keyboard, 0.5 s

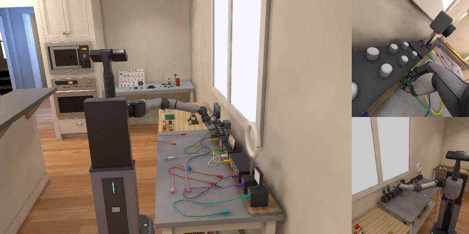R 247 727 1880, 21 98 5, 27 0 -96, 11, tips 15 28 105, 18 53 106, 3 50 106, -10 43 102. Base. Camera 1582, -1 29 96, 100 4 0

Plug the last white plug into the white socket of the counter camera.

> a15 r16 s2 e1 z11 thumb -1 -6 0 index 0 3 -1 middle 0 6 -1 ring 0 12 0
